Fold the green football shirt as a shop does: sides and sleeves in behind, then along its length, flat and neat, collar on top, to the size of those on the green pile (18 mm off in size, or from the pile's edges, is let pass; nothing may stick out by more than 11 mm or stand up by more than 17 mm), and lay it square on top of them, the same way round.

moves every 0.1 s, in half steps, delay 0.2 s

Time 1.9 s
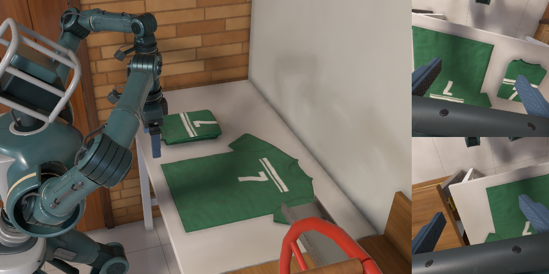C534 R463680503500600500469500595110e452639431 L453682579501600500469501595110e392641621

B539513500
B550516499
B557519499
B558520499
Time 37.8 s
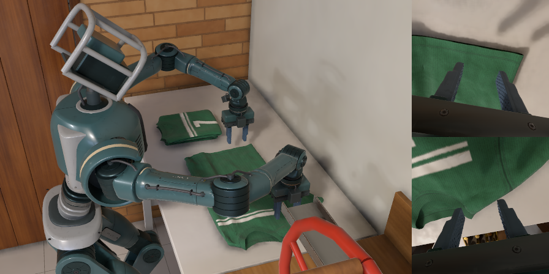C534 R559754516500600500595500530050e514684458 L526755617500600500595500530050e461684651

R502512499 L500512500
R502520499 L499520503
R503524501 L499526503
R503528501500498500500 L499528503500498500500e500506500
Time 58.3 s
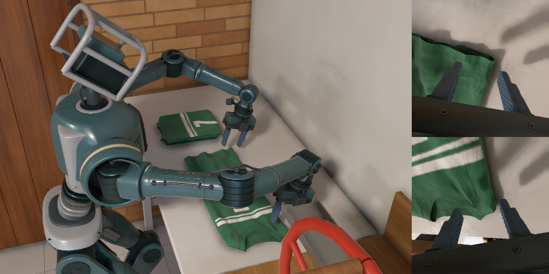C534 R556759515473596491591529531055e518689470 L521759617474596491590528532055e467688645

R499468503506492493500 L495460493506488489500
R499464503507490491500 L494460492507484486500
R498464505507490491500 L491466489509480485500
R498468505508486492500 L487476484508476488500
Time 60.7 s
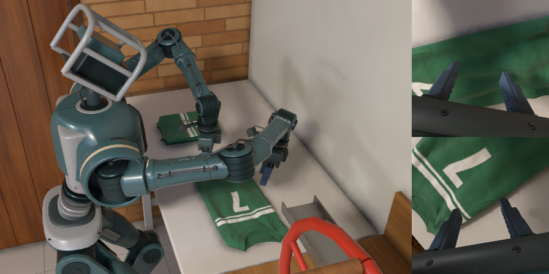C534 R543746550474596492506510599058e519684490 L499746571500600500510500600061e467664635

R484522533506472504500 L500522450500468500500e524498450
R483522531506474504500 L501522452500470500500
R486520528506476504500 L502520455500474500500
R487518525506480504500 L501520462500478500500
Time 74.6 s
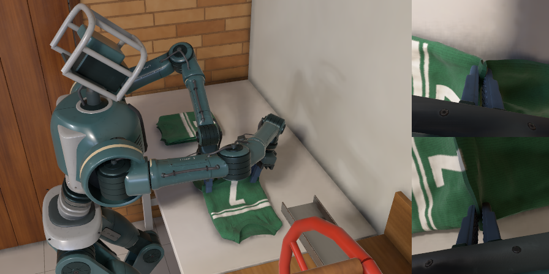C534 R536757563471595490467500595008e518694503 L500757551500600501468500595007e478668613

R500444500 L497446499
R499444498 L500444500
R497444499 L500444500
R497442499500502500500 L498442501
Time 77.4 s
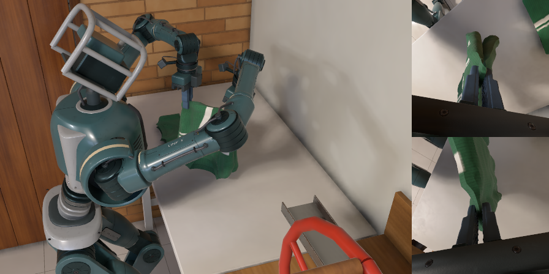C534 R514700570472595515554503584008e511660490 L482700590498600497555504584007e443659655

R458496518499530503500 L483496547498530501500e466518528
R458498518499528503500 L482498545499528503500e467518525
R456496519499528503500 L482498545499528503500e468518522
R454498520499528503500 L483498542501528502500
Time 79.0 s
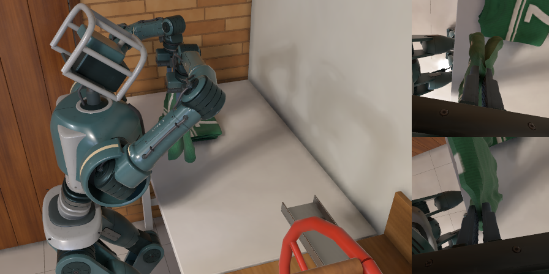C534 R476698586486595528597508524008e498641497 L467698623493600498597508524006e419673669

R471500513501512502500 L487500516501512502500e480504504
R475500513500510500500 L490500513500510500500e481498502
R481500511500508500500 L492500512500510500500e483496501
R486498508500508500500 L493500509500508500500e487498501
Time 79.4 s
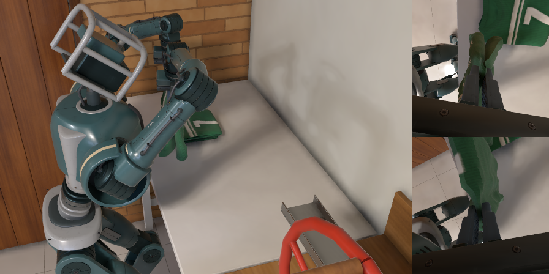C534 R469698589488595530599509514008e493638500 L464698627492600499599508514006e415674670

R491500504 L496500506e491498500
L497500503500502500500
R498500501
hold
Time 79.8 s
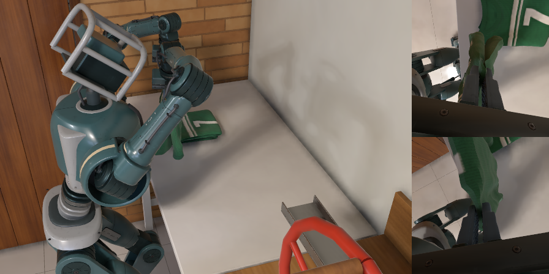C534 R467698591489595530599508510008e490636502 L463698629492600499599508510006e412674670

hold
hold
hold
hold
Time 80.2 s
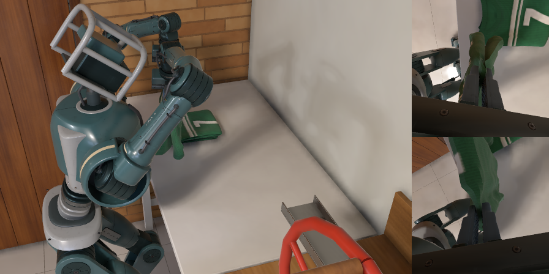C534 R467698591489595530599508510008e490636503 L463698629492600499599508510006e412674670

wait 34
B501502503
B504508509
L500500500 B508516518
B512524526
B515530533
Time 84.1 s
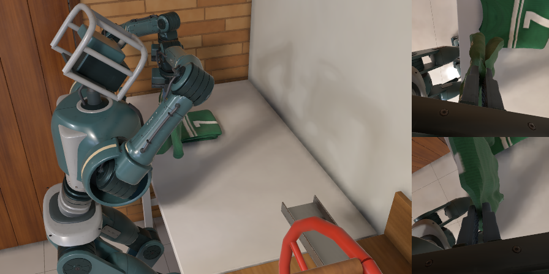C534 R466698594488595530599508512008e491636505 L461698632492600500599508511006e411674672

B517533537
B517533537
B516532536
B514528532
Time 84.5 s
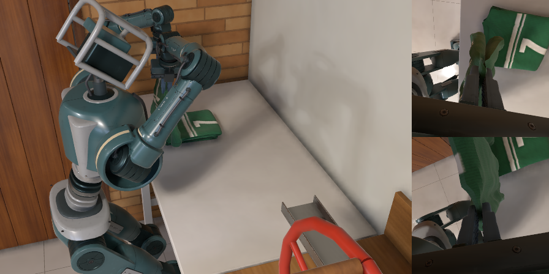C534 R462698615485595528597508522008e496636530 L453698652492600498597508522006e398674687

B512522525
B508515517
hold
hold
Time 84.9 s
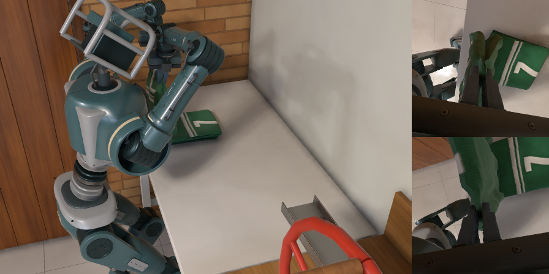C534 R458698629483595527595508529008e498636545 L446698665492600498595508529006e389674695

hold
hold
hold
hold
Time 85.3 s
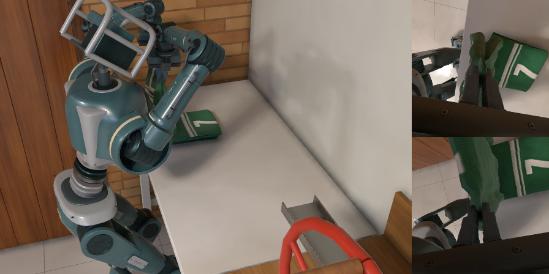C534 R457698629483595527595508530008e498636548 L446698666492600498595508529006e388674696

hold
hold
hold
hold
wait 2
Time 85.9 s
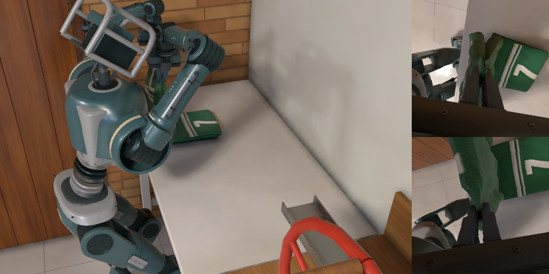C534 R457698630483595527595508530008e498636548 L446698666492600498595508530006e388674696

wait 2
R497500499 L497500499
R492500497 L492500497500498500500
R484500494501500497500 L486500493499498498500
R481502491 L481500491501500497500
R476502491501500497500 L476502491501500497500
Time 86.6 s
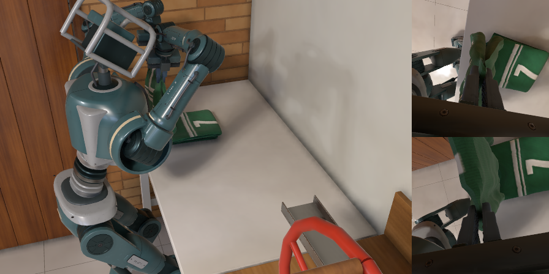C534 R456698629484595527595508530008e497635548 L444698665492600498595508530006e386674696

R476504491501500497500 L474504491500500496500
R474506490500500496500 L474506491500500496500
R476506489 L476506491
R479506492501498497500 L481506491501500497500
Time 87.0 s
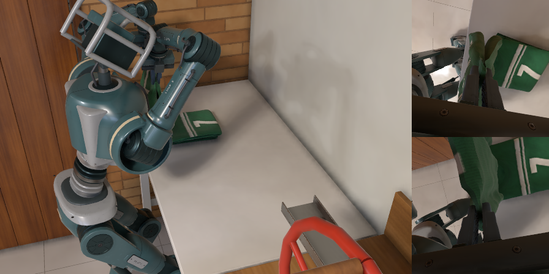C534 R452699627486595528595506530008e495634548 L440699664495600498595505530006e383676696

R483508492 L483508492
R484510494 L484510494
R487510495 L487510495
R489514496 L489514496
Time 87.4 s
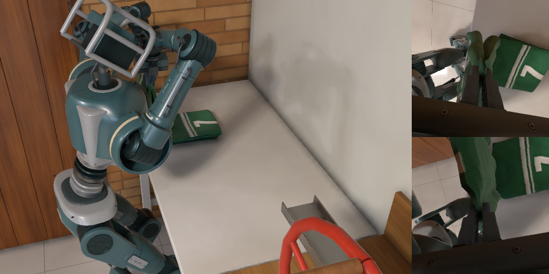C534 R447701626487595528595504531008e493632548 L436701662497600499595504530006e379678696

R492518497 L491518495
R492522497 L491522495
R494524496 L492524497
R497524497 L495524498
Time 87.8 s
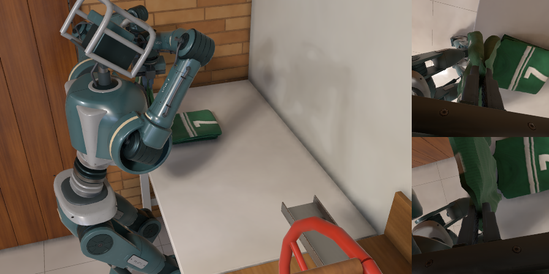C534 R445704625487595528595504531008e491632549 L433705661496600499595504530006e376681696

R497522499 L497522499
R497516499 L500516500
R500510500 L500510500
R500504500
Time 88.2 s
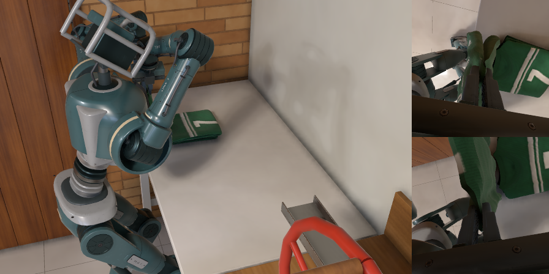C534 R444709624487595528595504531008e491632550 L433709661496600499595504530006e375683695

R500502500 L500502500
hold
hold
hold
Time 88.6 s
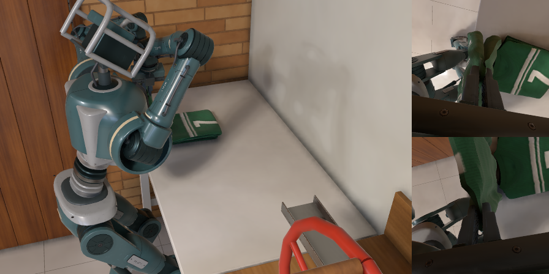C534 R444710624487595528595504531008e491632550 L433710661496600499595504530006e374684695

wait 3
R503500501 L503500501
R505500502 L505500502
R510500502 L508500503
R512500503 L512500503
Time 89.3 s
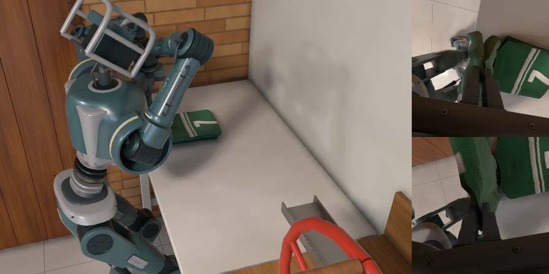C534 R444710624487595528595504531008e491632550 L433710661496600499595504530006e374684695

R515500504 L515500504
R518500505501500502500 L518500505501500502500
R522500506499500503500 L520500506499500503500
R525502507499500503500 L525500507499500503500
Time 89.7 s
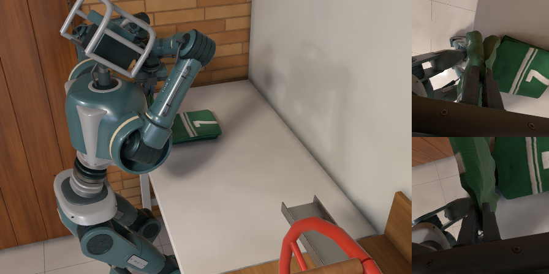C534 R447710625487595528595504531008e492633550 L435710661496600499595504530006e376683696

R527502508499502503500 L527502508499500503500
R528502510500500504500 L527502508500500504500e525482502
R528500510498500505500 L528502510500500504500
R528502510498500505500 L528502510498500505500
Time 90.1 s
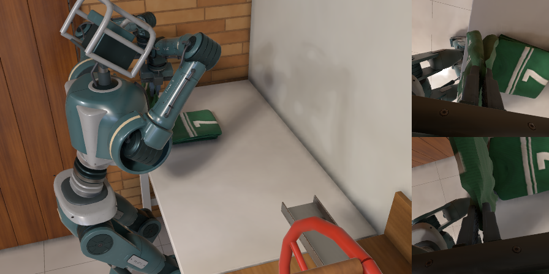C534 R452710627485595528595506530008e498636550 L441710663494600498595507530006e382680697

R526504509498500505500 L527504508498500505500
R528504510498500505500 L527504508498500505500
R527506508499500507500e517516499 L526506509498500505500
R526510509499500507500 L526510509497500508500
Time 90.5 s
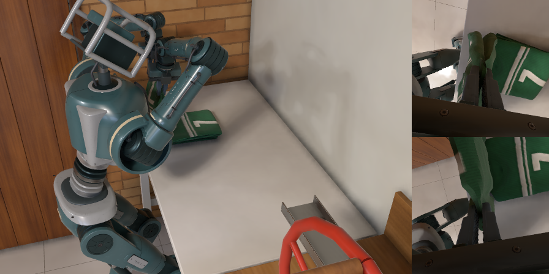C534 R457710629481595526595510530008e501639550 L446710665490599497595511530006e386678697

R524514509498500510500 L526514509498500510500
R526516509496500511500 L526516509498500510500
R526518509498500510500 L524518509498500510500
R524518509498500510500 L523518508497500508500
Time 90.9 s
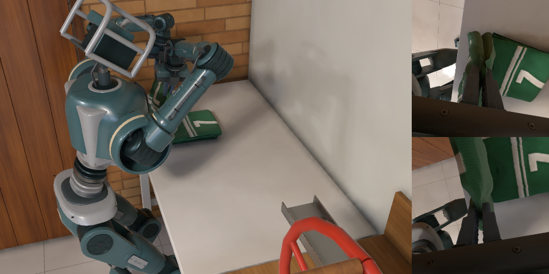C534 R462712630476594525594516530008e505643550 L451712666484599495594516530006e393677698

R524518509497500508500 L523518508497500508500
R525518507497500508500 L524518509497500508500
R523516508497500508500 L524516509498500510500
R523516508497500508500 L523516508498500510500e527492497
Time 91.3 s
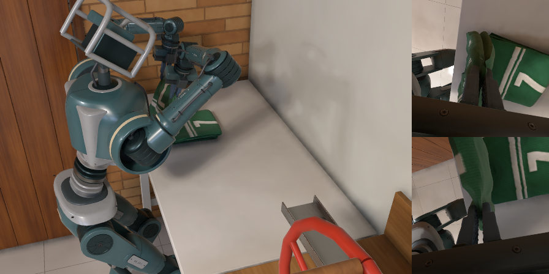C534 R468716632470593523593523530008e510650551 L456716668478597493593523529006e399677698

R523518508499502507500 L523516508499500507500e529494496
R523518508499502507500 L523518508499500507500
R521518508499500507500 L523520508499500507500
R521518508497500508500 L521520508497500508500
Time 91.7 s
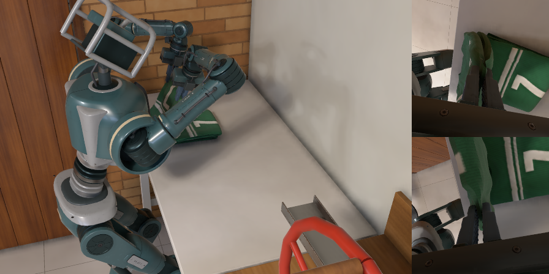C534 R473720634464591521591529529008e515656552 L462720670472595491591530529006e407676697

R520518506497500508500 L518518507496500506500
R520518506499500507500 L518516505498500505500e524494494
R518516505500500504500 L516514506500500504500e523488492
R515514504500500504500 L515512504500500504500e521490493
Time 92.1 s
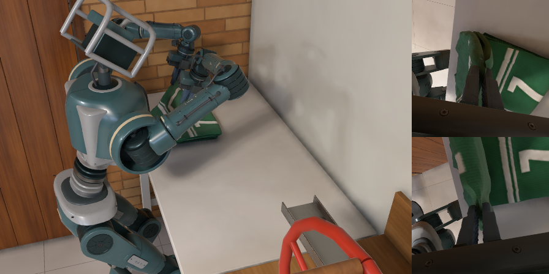C534 R477724635459589519590535528008e517661553 L465724672467594489589535528006e411677697

R511512504 L511512504e515496495
R509508505499500503500 L509510505499500503500
R506506504499500503500 L506506504499500503500
R505504502 L504504500499500503500
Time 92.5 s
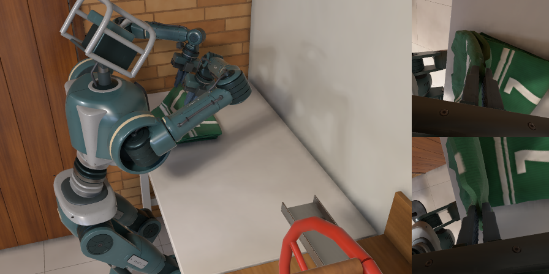C534 R480727636456588519588538528008e518665554 L468727673464593489588537528006e415675696

hold
hold
L500500500
hold
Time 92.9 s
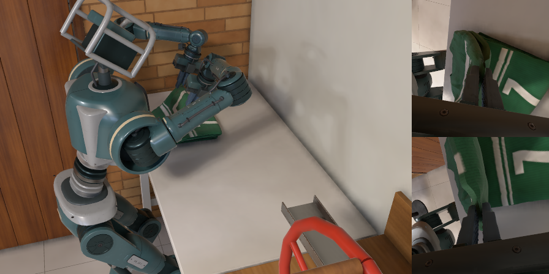C534 R481728637455588519588539528008e519666554 L469728673463592488588539528006e416676695

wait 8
R501502502498500501500 L503502501
R503504503 L505504502499500503500
R507508501499500503500 L508508503
R510512502500500504500 L509510505500500504500
R515514504498500505500 L513512505498500505500
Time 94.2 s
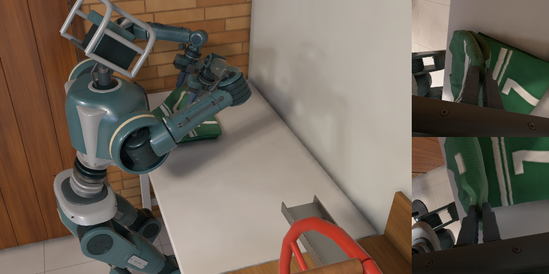C534 R482728637455588518588539528008e519667555 L470728673462592488588540528006e418676695

R516516506498500505500 L516516506498500505500
R518518507498500505500 L518520507498500505500
R520520506498500505500 L520520506498500505500
R521522508499500507500 L520522506499500507500
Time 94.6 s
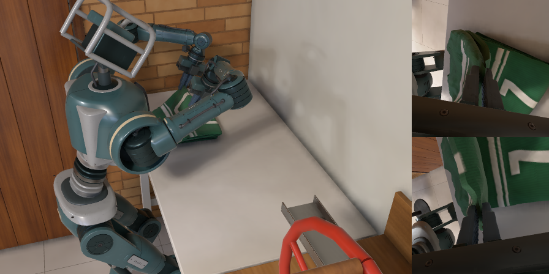C534 R484731638452586517586542527008e520670555 L473731674460591487586542527006e421677694

R521522508499500507500 L521522508499500507500
R521522508498500505500 L523522508498500505500
R521522508498500505500 L523522508498500505500
R521522508498500505500 L521522508498500505500
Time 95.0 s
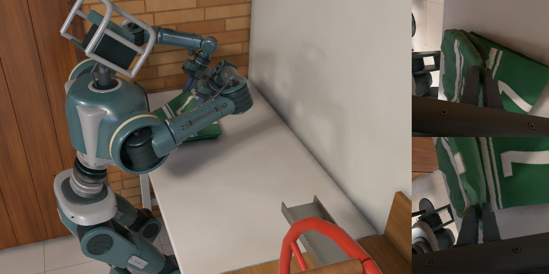C534 R488735640448584516584547527008e521675557 L477735676456588486584547527006e427679693

R523522508498500505500 L521520508499500507500
R522522506498500505500 L520520506499500507500
R522522506498500505500 L522522506e532508484
R520520506498500505500 L522522506500500504500
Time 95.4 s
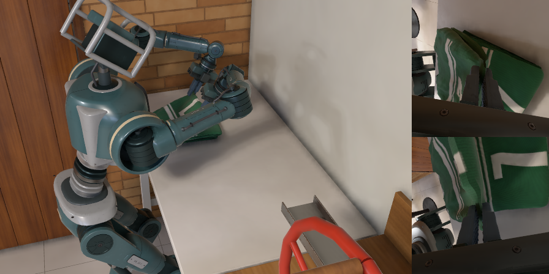C534 R493739641445582515582550526008e521681560 L481739678452586485582550526006e433682690

R520520506498502505500 L522520506498500505500
R520522506501500506500 L520522506498500505500
R523522508501500506500 L521522508498500505500
R521522508498500505500 L521522508498500505500
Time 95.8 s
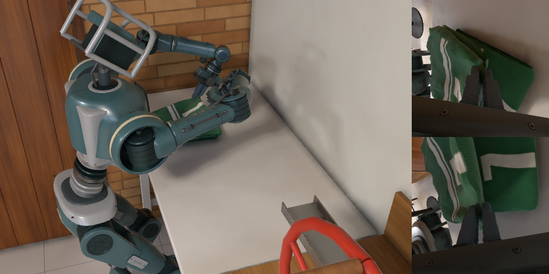C534 R497744642442580514580554525008e520686562 L486744679449584484580554526006e440685687

R521522508497500503500 L522520506498500505500
R520522506497500503500 L520520506500500504500
R519518505500500504500 L518518505500500504500
R515514504500500504500 L515516504500500504500
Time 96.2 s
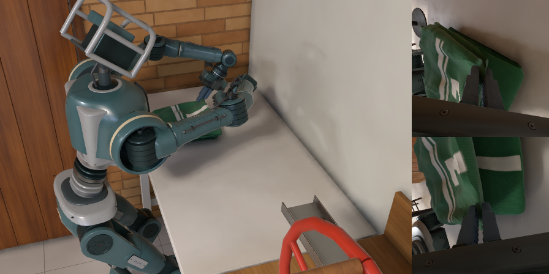C534 R502748644439578513578557525008e519692565 L490748680446582482578557525006e447689683

R510512502 L512512503
R508508503 L508508503
R505506502 L505506502501500502500
hold
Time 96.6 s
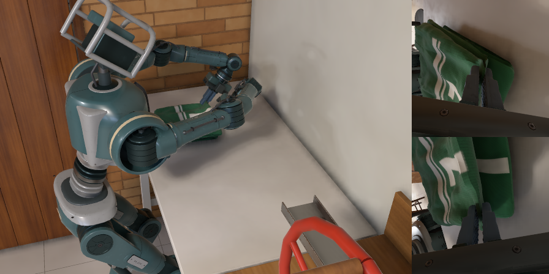C534 R505752645436576512576560525008e517696568 L493752681443580482577560524006e452693678

hold
hold
hold
hold
R502500499499500503500 L500500500498500501500
